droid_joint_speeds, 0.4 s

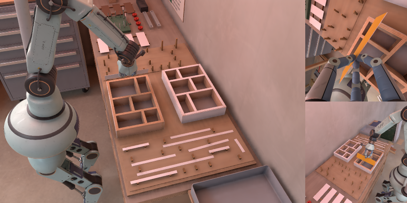R joints 6 7 128 43 48 52, 346 88 159, 1 50 -87, -2 -86 -50, 0, tips 0 -9 146, 7 3 146, -6 3 146. Torso joints 274. Base. Camera 202 -996 1079, 17 67 -72, 97 -25 0

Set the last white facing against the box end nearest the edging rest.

[-0.01, 0.00, 0.00, 0.00, 0.00, 0.01, 1.00, 0.000, 0.000, 0.000, 0.000, 0.000, 0.000, -0.003, 0.000, 0.002, 0.000, 0.000, -0.175, 0.003]
